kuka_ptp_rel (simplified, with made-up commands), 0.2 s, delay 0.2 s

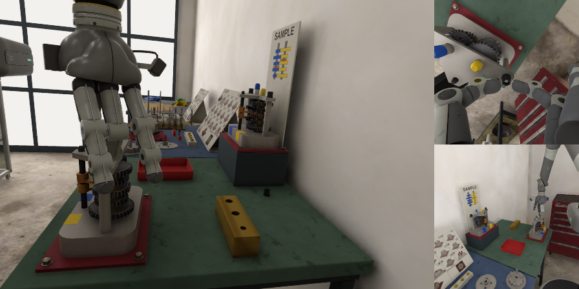R joints 25 27 -24 129 15 32 -3, 342 -302 173, 0 -1 -100, 30 -95 2, 17, tips 0 -21 158, 30 112 167, 0 19 160, -30 112 168. Torso joints 886. Base. Camera 356 -711 300, 37 89 -25, 93 -37 8

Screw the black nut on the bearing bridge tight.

PTP_REL {A1 6.04, A2 -0.64, A3 6.42, A4 -0.11, A5 -5.24, A6 -0.63, A7 -17.91}
GRIP(13.8)
SET_index({index_x 0.0, index_y 0.8, index_z -0.9})
SET_ring({ring_x 0.0, ring_y 1.6, ring_z -1.6})
